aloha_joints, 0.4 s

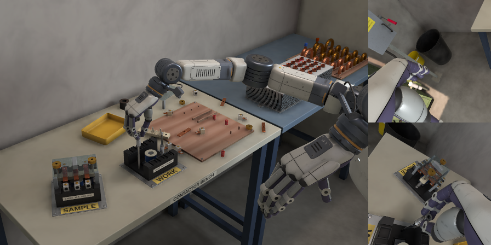R joints 98 39 -91 53 99 -57 -7, 758 -303 142, 4 4 -100, 93 35 6, 6, tips 15 37 124, 23 57 125, 7 57 125, -10 41 59, -21 40 54. L joints 129 57 -84 88 91 -98 31, 527 337 390, 0 0 -100, -100 0 0, 96, tips 15 12 123, 21 -106 124, 4 -106 125, -13 -107 122, -28 -104 102. Torso joints 556. Base. Camera 836 895 904, -16 -84 -51, -99 17 3
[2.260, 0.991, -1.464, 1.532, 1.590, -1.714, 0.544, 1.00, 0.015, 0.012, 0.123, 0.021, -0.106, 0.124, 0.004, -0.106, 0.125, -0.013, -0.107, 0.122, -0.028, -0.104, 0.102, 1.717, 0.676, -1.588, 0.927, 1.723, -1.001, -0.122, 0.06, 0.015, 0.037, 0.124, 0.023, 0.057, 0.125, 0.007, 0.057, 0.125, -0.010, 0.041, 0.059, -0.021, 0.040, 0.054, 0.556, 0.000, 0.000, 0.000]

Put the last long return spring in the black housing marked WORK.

[2.259, 0.990, -1.465, 1.531, 1.589, -1.714, 0.544, 1.00, 0.015, 0.012, 0.123, 0.021, -0.106, 0.124, 0.004, -0.106, 0.125, -0.013, -0.107, 0.122, -0.028, -0.104, 0.102, 1.688, 0.683, -1.588, 0.941, 1.713, -0.973, -0.118, 0.00, 0.016, 0.043, 0.123, 0.023, 0.054, 0.124, 0.007, 0.054, 0.124, -0.010, 0.041, 0.059, -0.021, 0.040, 0.054, 0.556, 0.000, 0.000, 0.000]
